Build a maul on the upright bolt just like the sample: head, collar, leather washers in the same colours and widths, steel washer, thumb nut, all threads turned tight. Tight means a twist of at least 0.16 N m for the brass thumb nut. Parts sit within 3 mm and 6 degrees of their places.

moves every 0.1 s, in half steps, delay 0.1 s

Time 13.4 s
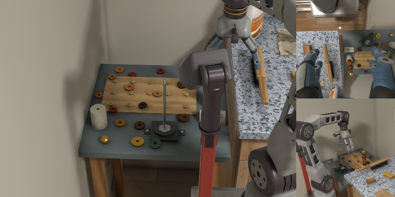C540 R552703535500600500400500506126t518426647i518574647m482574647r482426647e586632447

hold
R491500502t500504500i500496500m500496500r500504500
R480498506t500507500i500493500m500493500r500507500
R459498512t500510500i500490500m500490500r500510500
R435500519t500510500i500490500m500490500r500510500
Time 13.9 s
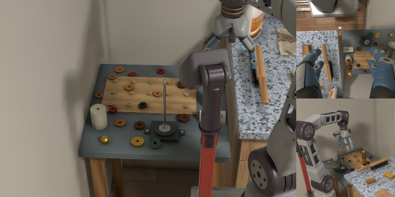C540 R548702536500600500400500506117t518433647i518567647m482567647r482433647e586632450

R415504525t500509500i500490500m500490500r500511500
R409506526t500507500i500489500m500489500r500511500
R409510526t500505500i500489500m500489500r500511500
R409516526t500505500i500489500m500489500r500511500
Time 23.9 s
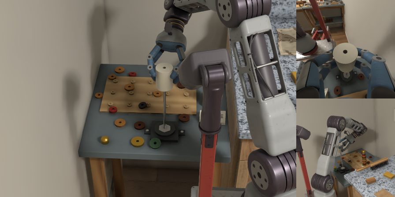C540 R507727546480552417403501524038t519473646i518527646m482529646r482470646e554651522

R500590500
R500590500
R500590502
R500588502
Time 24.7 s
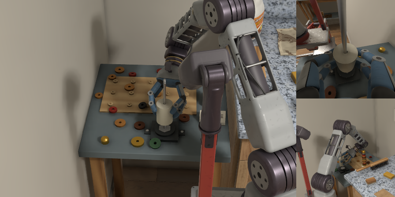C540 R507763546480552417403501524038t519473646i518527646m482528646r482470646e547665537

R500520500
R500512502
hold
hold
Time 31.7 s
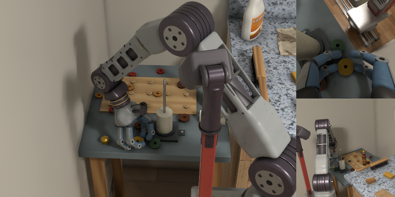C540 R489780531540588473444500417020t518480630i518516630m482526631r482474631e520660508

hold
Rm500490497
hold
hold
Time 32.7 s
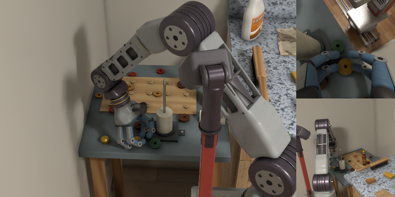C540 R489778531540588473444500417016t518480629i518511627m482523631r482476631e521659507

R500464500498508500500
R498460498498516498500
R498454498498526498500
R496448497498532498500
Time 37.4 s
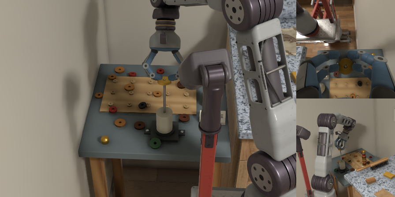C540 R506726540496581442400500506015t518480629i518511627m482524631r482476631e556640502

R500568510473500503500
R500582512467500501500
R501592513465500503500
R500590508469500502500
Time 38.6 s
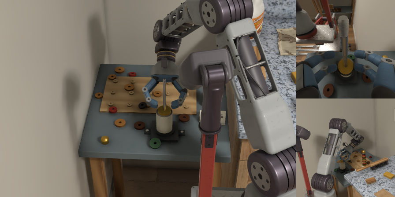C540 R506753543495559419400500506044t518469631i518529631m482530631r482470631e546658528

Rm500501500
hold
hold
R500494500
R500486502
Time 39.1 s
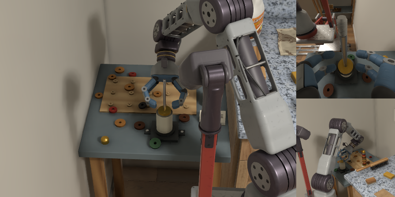C540 R506753542495559419400500506047t518468631i518531631m482532631r482468631e546658528

R500474502
R501468504500502500500t500501500i500498500m500498500r500502500
R502474521500508498500t500504500i500496500m500496500r500504500
R502488539503518496500m500496500
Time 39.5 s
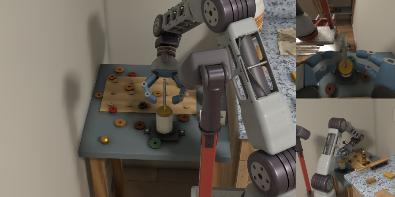C540 R506748543494559420400500507046t518469631i518531631m482531631r482469631e547656526

R500496551504528493500t500502500i500499500m500499500r500501500
R497498554506534491500t500503499i500496499m500497499r500503499
R492504558506538489500t500501500i500499500m500499500r500501500
R491508555509540488500t500501499i500496499m500497499r500503499
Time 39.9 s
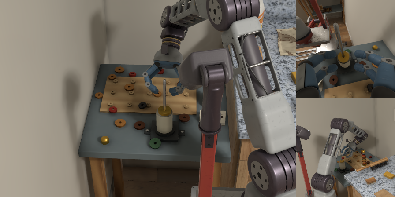C540 R506747554482562424404505527038t518473630i518527630m482528630r482472630e550657529

R484518550509538488500t500499500i500501500m500500501r500500501
R475528540511538488500
R466538528511538488500
R460540514511538488500
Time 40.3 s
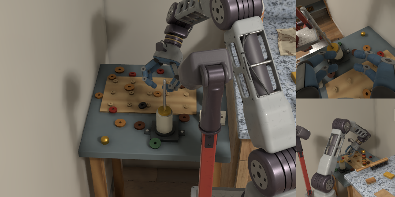C540 R501751563469569435415511552038t518472630i518527630m482527631r482473631e552658531

R455542509511538488500
R453540509511538486500
R454536517511538486500
R454530523511536486500
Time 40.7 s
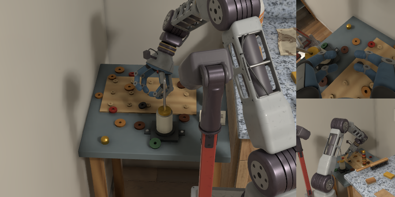C540 R492760566460576449433514573039t518472630i518527630m482527631r482472631e550657529

R461522529510530490500
R469514530508522491500
R481508525
R487504516502504498500
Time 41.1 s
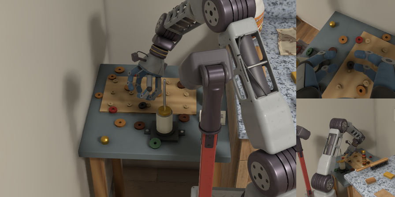C540 R484764572458582462449513585039t518472630i518527630m482527631r482472631e547657528

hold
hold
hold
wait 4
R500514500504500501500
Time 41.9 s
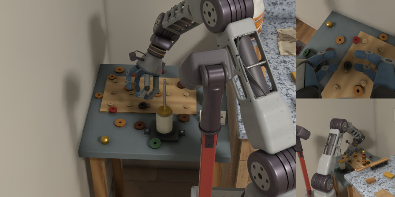C540 R483765573457582463450513585039t518472630i518527630m482527631r482472631e546658529

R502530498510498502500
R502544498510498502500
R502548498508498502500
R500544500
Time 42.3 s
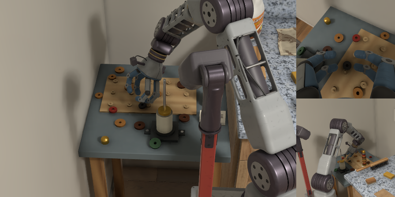C540 R484771573457584467449508586039t518472630i518527630m482527631r482472631e546659530

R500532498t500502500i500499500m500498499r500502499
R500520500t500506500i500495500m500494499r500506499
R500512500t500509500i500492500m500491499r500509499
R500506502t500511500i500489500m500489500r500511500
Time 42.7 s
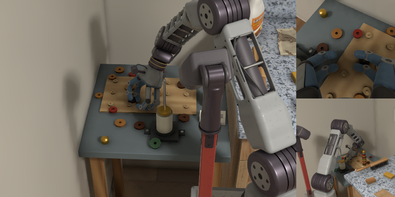C540 R484777573457584467448507585033t518476630i518525630m482524630r482475630e544661532

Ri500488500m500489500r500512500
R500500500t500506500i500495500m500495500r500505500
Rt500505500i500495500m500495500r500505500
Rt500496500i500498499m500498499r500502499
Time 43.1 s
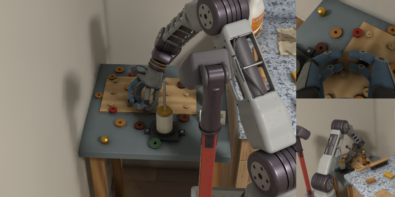C540 R484778573457584467448507585013t518486630i518514630m482514630r482486630e544662532

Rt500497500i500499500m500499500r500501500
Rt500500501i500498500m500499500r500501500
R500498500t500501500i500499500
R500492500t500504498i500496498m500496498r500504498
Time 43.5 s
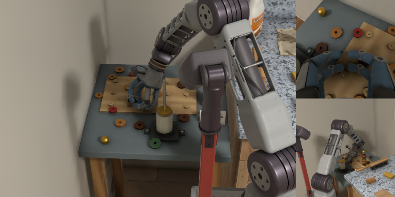C540 R484778573457584467448507585012t518485631i518512630m482512630r482488630e544662532

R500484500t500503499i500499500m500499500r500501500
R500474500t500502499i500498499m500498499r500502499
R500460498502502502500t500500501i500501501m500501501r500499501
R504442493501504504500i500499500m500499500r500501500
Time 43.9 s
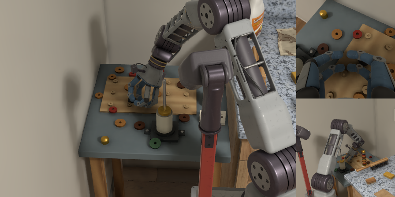C540 R484774573457584467449506586007t518488630i518510629m482510630r482490630e546659530

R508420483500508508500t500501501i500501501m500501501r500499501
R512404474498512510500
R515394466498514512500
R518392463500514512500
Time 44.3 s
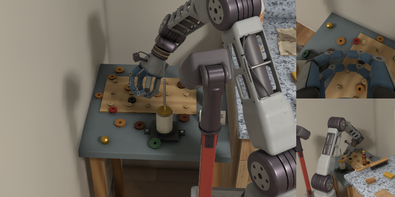C540 R485757570450581471454504589007t518488631i518511630m482511630r482489630e553648518

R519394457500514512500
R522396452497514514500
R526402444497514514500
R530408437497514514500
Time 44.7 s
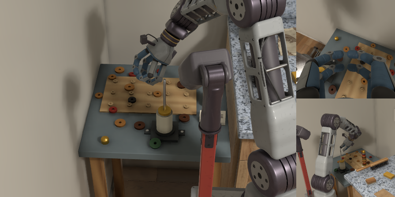C540 R489735561440576476463500593006t518489631i518511630m482511630r482489630e563638500

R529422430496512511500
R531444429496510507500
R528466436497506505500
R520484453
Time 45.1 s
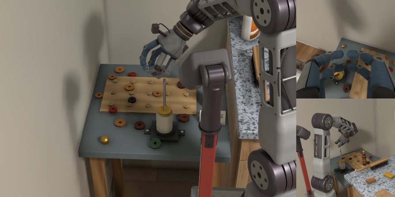C540 R494722549433572480471500596006t518489631i518511630m482511630r482489630e571633485

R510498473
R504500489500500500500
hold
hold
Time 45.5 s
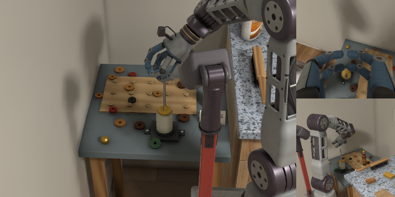C540 R497720542432570480472500596006t518489631i518511630m482511630r482489630e574632478

hold
hold
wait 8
R494500511t500497500i500503500m500503500r500496500
R484504525t500493500i500507500m500507500r500493500
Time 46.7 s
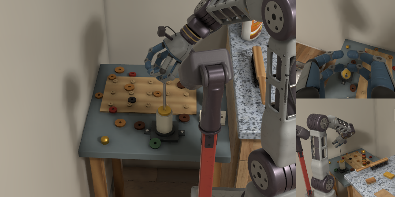C540 R497720542432570480472500596007t518489631i518511630m482511630r482489630e574632478

R474520548t500490500i500510500m500510500r500490500
R464536564t500489500i500512500m500512500r500489500
R458552575500494500500t500490500i500511500m500511500r500489500
R457558577500486500500
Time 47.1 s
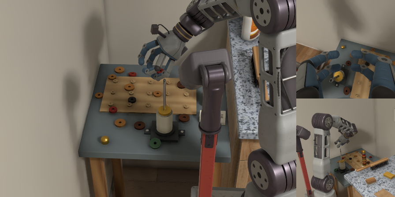C540 R491725552432571480471500596028t518477631i518522630m482522630r482478630e569633488

R458564575500476500500r500496500
R461566571500470500500
R461572568500466500500
R464576566502466500500
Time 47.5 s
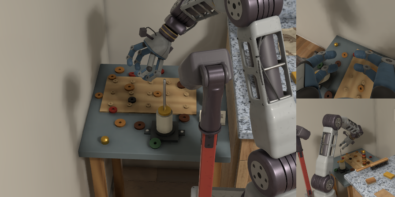C540 R482739569438571466452501588039t518472631i518527630m482527630r482473630e556647517

R465582560502466500500
R471584553500466500500
R477582540500466500500
R486574530500468500500
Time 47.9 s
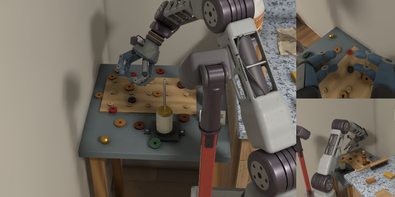C540 R476756579448571452432500573039t518472631i518527630m482527630r482473630e545665536

R493556515500474500500
R499538506500482500500
R500516500502490500500
hold
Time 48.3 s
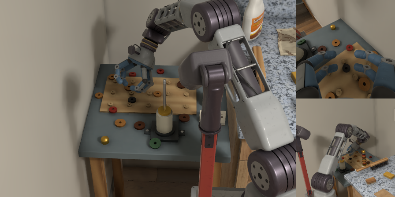C540 R476764581455571445423500563039t518472631i518527630m482527630r482473630e541673542

hold
hold
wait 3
R500514500
R500530500
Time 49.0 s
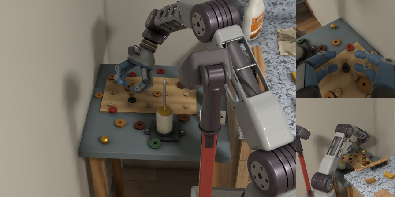C540 R475765581456571445422500563039t518472631i518527630m482527630r482473630e541674542

R498544500
R498546500
R500542500
R500532500t500503500i500498500m500498500r500502500
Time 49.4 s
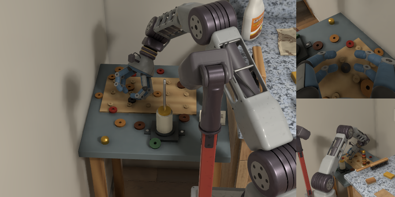C540 R475773581456571445422500563039t518472631i518527630m482527630r482473630e540677544

R500520500t500507500i500495500m500495500r500505500
R500514500t500510500i500492500m500492500r500508500
Rt500510500i500489500m500489500r500511500
Rt500508500i500488500m500488500r500512500
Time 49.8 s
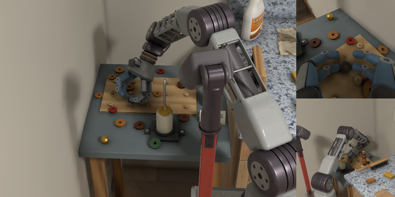C540 R475777581456571445422500563023t519482631i518521630m482521631r482480631e539680546

R500500500t500506500i500495500m500499500r500500501
Rt500504500i500495500m500501499r500499499
Rt500499500i500497500
Rt500501500
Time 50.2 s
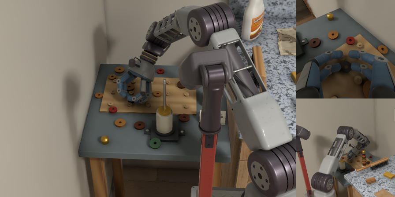C540 R475777581456571445422500563010t519487631i518513631m482521631r482480631e539680546

Rt500498499i500498499m500496499r500504499
R500498500t500501498i500496497m500493497r500507497
R500490500t500502497i500495496m500491496r500509496
R500480500t500502498
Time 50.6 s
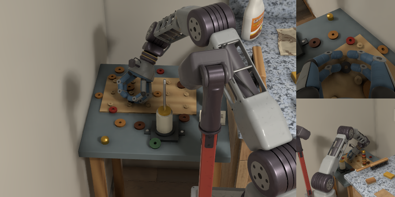C540 R475777581456571445422500563007t518487629i518510629m482520630r482481630e539680546

R500472500i500498499m500492497
R500462498500502500500r500507498
R503444495500506502500
R507426487500514502500
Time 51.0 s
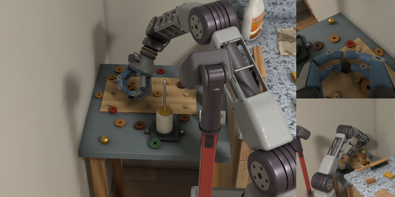C540 R475771581455571446423500564003t518489628i518507627m482519630r482482630e540677544

R513412476500522500500r500507497
R520406461500528500500
R526408452500530500500
R530414445498528500500
